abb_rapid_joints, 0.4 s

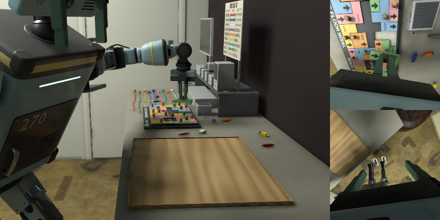R joints 14 146 47 97 144 -96 42, 411 -232 414, 0 0 -100, 0 -100 0, 110. L joints 128 108 -91 85 87 -96 78, 270 724 111, 0 1 -100, 98 18 0, 12. Torso joints 365. Base. Camera 789 -777 444, -36 90 -24, 93 38 0
T_ROB_R: MoveAbsJ [13.5,145.7,46.9,96.6,144.4,-96.0,41.9], vmax, fine, tool0;
T_ROB_R: g_MoveTo 110.0;
T_ROB_L: MoveAbsJ [128.1,107.7,-90.8,85.4,86.7,-96.5,78.1], vmax, fine, tool0;
T_ROB_L: g_MoveTo 11.7;
Set_torso [364.7];
Set_base [0.0,0.0,0.0];

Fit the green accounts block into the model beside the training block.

T_ROB_R: MoveAbsJ [13.4,145.6,47.0,96.6,144.3,-96.1,41.9], vmax, fine, tool0;
T_ROB_L: MoveAbsJ [128.4,105.9,-96.7,73.9,86.9,-90.8,83.3], vmax, fine, tool0;
T_ROB_L: g_MoveTo 0.0;
Set_base [-0.1,0.1,0.0];
